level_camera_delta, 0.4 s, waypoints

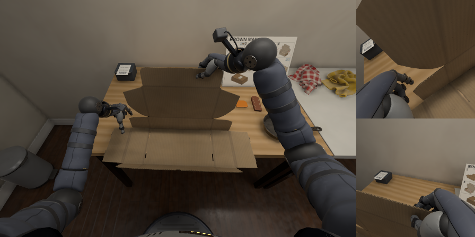R 73 341 452, -57 82 3, 4 -1 100, 0, tips 18 52 117, 21 64 125, 4 63 125, -12 63 122, -27 63 110. L -248 592 442, 16 98 -11, -13 -9 -99, 71, tips 15 12 123, 15 -105 124, 6 -44 74, -10 -40 66, -22 -40 59. Base. Head 0 52. Camera 1463, 0 79 62, 100 0 0

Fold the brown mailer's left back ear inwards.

R500504500499499501500t502523484i499486494m501485493r500498498l500498499 L510510440508507511501t500500500i500501500m500500500r500500499l500501499 B500500500 E499500
